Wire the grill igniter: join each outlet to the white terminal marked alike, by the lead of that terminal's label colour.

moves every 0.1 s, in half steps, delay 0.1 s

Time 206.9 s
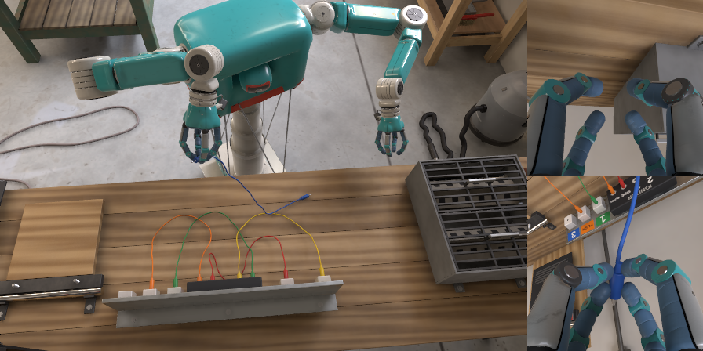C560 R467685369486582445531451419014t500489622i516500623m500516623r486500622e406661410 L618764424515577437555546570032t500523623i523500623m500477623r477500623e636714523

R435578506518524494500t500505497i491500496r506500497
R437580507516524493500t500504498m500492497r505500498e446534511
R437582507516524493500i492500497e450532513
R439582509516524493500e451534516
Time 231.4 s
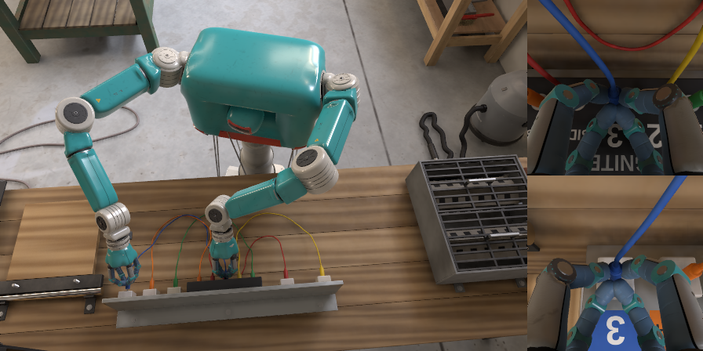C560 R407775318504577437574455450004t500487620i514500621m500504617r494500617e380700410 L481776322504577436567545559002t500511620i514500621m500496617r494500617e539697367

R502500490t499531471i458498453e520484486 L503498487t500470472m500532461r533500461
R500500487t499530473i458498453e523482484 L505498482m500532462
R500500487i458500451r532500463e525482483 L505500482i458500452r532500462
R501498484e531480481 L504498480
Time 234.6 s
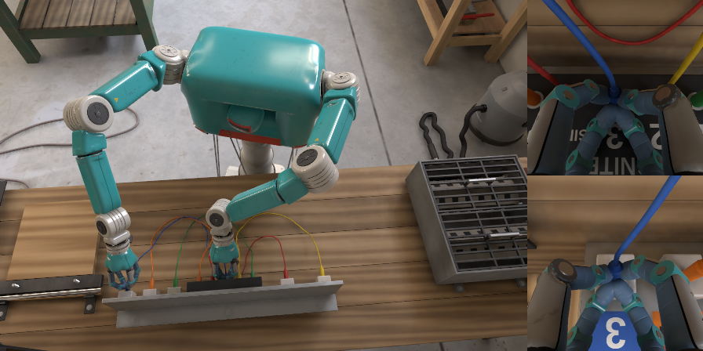C560 R407775315503578437574456449001t500489619i514500621m500503616r495500616e395688402 L481776319503577437568545559001t500511620i514500621m500496616r495500616e540699367

R499498498t500515490i472500479m500485488r517500488e487498509 L503496496t500501500i499500500m500501500r501500500
R500498500497500499500t500498501i496500498m500507504r494500504e488500508 L502496499t500502500i501500500m500499500r499500500
R500498500t500491504i507500502m500517507r485500507e495504503 L502498499t500502500i501500500m500498500r499500500
Rt500490505i508500502e497506499 Li500500499
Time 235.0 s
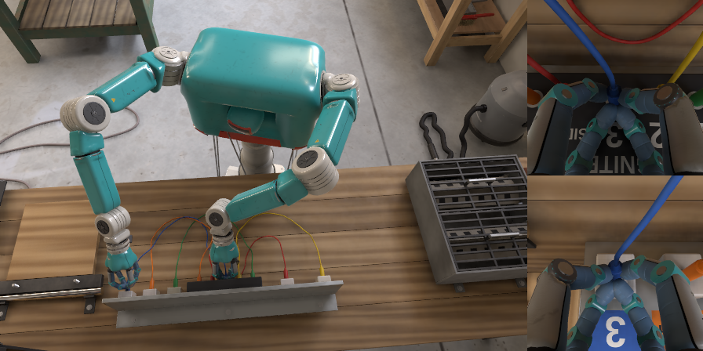C560 R407775315503577436574455450003t500488619i514500621m500504617r493500617e393687403 L481776319504577436567545559005t500513620i517500622m500494617r493500618e540698367

R500500500t500489504i509500502m500514505r487500504 Li498500499m500501499
R499494503t500492502i508500501m500510503r489500503 L500496504t500503500i502500499m500498499r498500499
R500486504t500497499i504500500m500510502r489500502e488498508 L499490507t500504500
R501476511t500500499i501500500m500510502r489500502e478494518 L499478516t500504500i502500499m500498500
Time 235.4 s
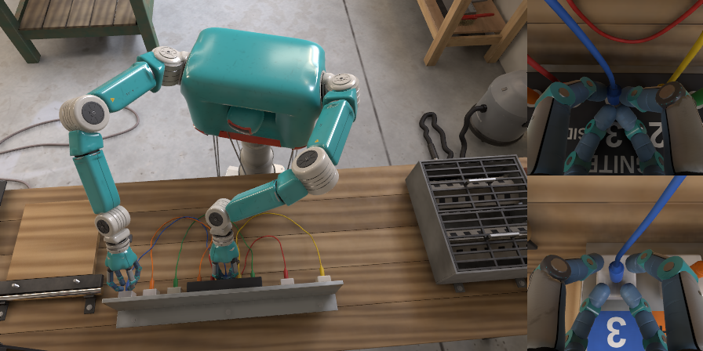C560 R406775316503577436574455450027t500476624i523500624m500517622r483500622e393687404 L481776319504577436567545559008t500514620i518500622m500493617r491500618e539698367

R500466522t500502499i499500500m500510502r490500502e476482523 L499466525t500501500
R499456534i499500500m500503501r497500501e477468529 L499458534t500502501i502500501m500493503r494500502
R499450538m500499500r502500500e477462534 L498452537t500503503i503500502m500490505r491500505
R499458534m500497500e481470529 L498458532t500504503m500489505r490500505
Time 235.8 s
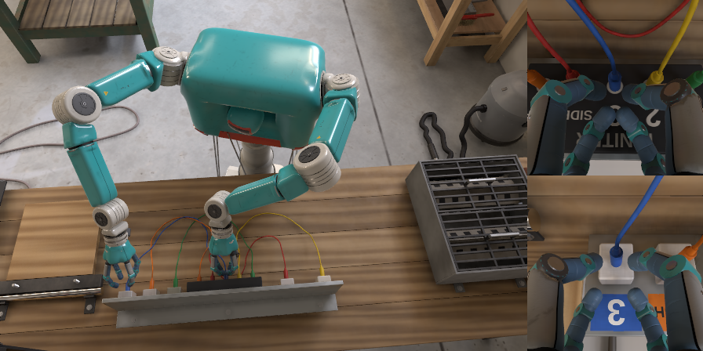C560 R406769320503577436574455450037t500476623i524500623m500526624r473500624e388683409 L481770324504577436567545559014t500518620i520500621m500490617r489500618e540693368

R500470522 L498470523t500504502i502500501m500491504r492500504
R500486513 L500484513m500494502r495500502
Lr497500501
R501498502r501500500 Lr498500500
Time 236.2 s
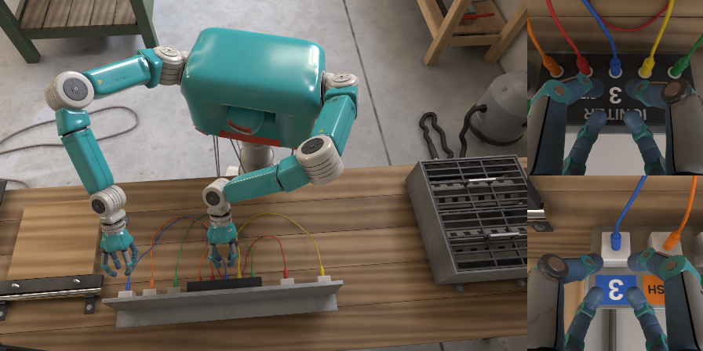C560 R406763325503577436574455450034t500477623i524500623m500524624r476500623e385678414 L480764329504577436567545559029t500522623i522500623m500479622r479500623e541687369

Li501500500
R502496504t500496500i503500500m500504500r497500500 L501496502t500505500i505500500m500495500r495500500
R501490511t500491500i508500500m500508500r492500500 L500490509t500509500i509500500m500490500r491500500
R498482519t500492500 L499482521
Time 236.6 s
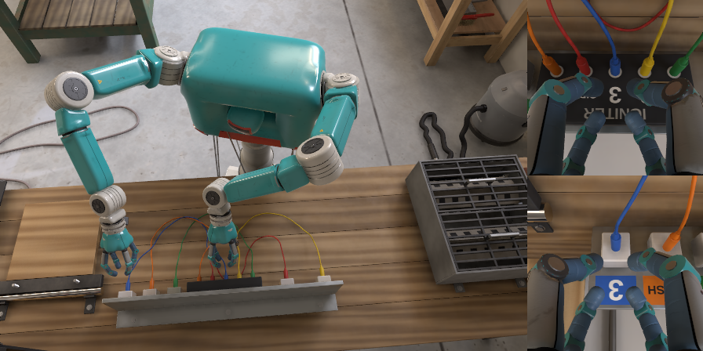C560 R406763325503577436574455450034t500476623i524500623m500524624r476500623e385678414 L480764329504577436567545559033t500523623i523500623m500477623r477500623e541687369

R497470535 L498472537
R497460548 L497462548
R497456553 L497458553
R496460551 L496460551
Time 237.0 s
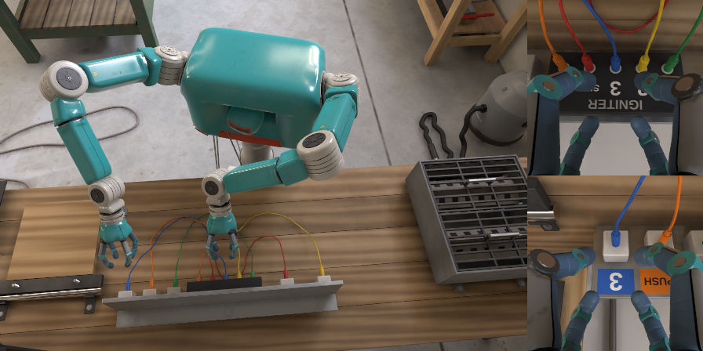C560 R406757332503577436574455450049t500468623i531500624m500531624r469500624e381674420 L480758336504577436567545559050t500531623i531500623m500468623r469500623e541683370

R499470538 L499470538
R499480525 L500480527
R499488512 L500488513
R500494504
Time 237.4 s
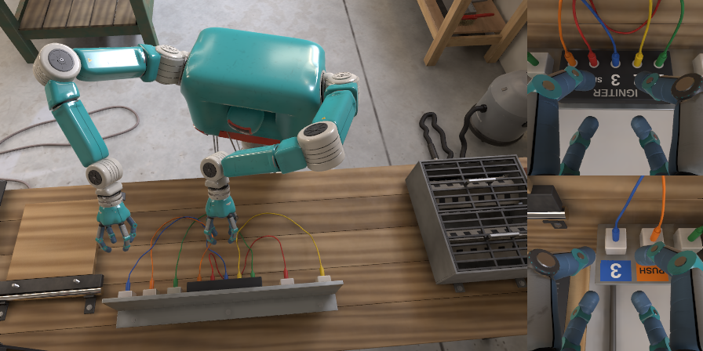C560 R405751340503577436574455450050t500468623i532500624m500531624r469500624e377670428 L479752344504577436567545559050t500532623i531500623m500468623r469500623e541678373

hold
hold
E503500
E519500
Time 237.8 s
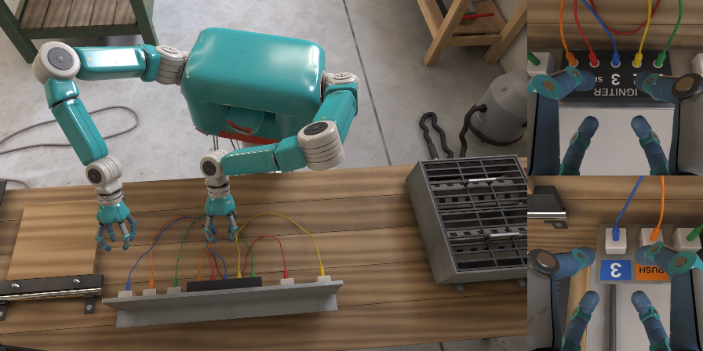C560 R405751340503577436574455450050t500468623i532500624m500531624r469500624e377670429 L479752345504577436567545559050t500532623i531500623m500468623r469500623e541677373

E548500
E579500
E599500
E599500
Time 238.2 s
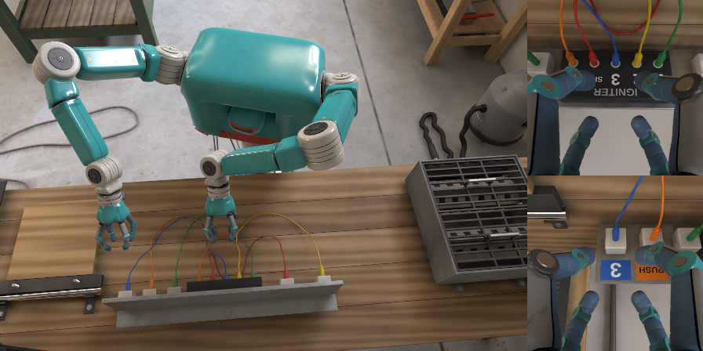C560 R405751340503577436574455450050t500468623i532500624m500531624r469500624e377670429 L479752345504577436567545559050t500532623i531500623m500468623r469500623e541677373

E578500
hold
hold
hold
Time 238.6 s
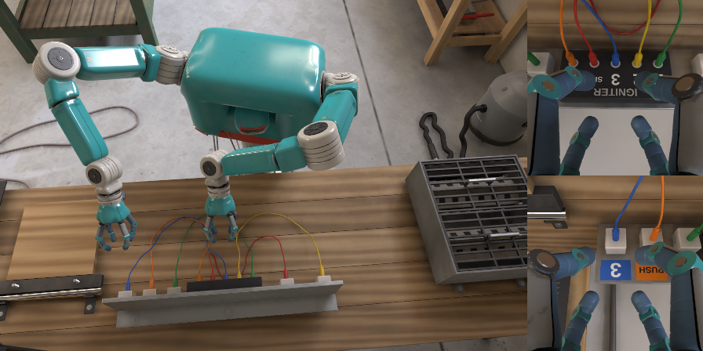C560 R405751340503577436574455450050t500468623i532500624m500531624r469500624e377670429 L479752345504577436567545559050t500532623i531500623m500468623r469500623e541677373

hold
hold
hold
hold
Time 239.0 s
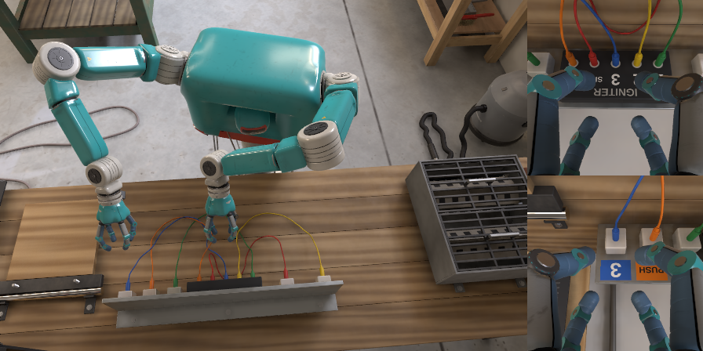C560 R405751340503577436574455450050t500468623i532500624m500531624r469500624e377670429 L479752345504577436567545559050t500532623i531500623m500468623r469500623e541677373

hold
hold
hold
hold
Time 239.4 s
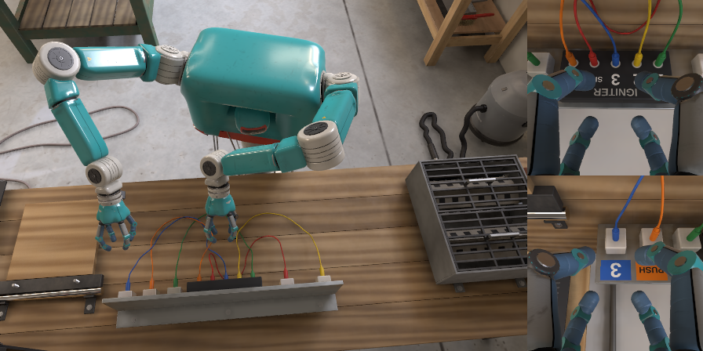C560 R405751340503577436574455450050t500468623i532500624m500531624r469500624e377670429 L479752345504577436567545559050t500532623i531500623m500468623r469500623e541677373

hold
hold
hold
hold
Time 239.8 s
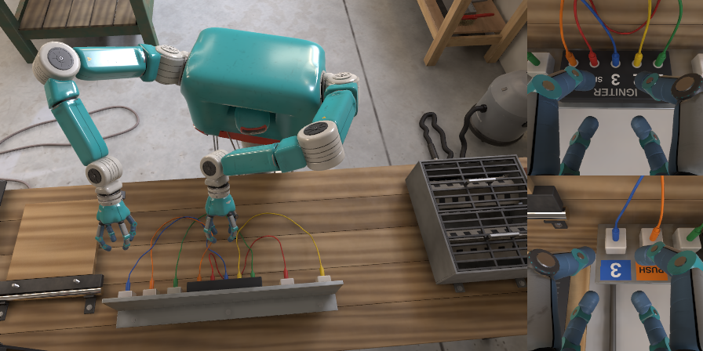C560 R405751340503577436574455450050t500468623i532500624m500531624r469500624e377670429 L479752345504577436567545559050t500532623i531500623m500468623r469500623e541677373

hold
hold
hold
hold
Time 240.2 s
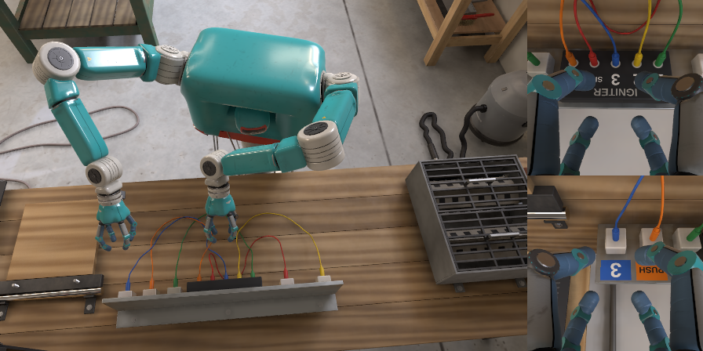C560 R405751340503577436574455450050t500468623i532500624m500531624r469500624e377670429 L479752345504577436567545559050t500532623i531500623m500468623r469500623e541677373

hold
hold
hold
hold
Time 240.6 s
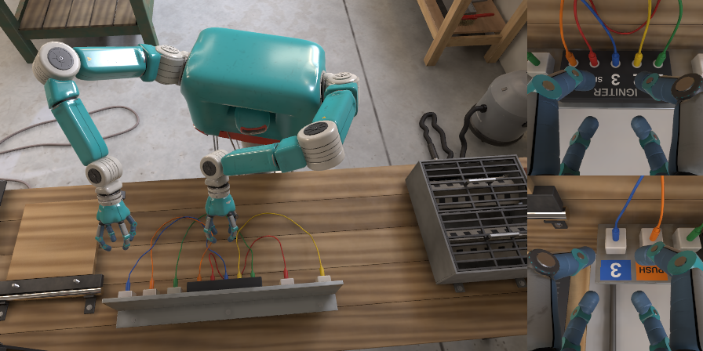C560 R405751340503577436574455450050t500468623i532500624m500531624r469500624e377670429 L479752345504577436567545559050t500532623i531500623m500468623r469500623e541677373

done
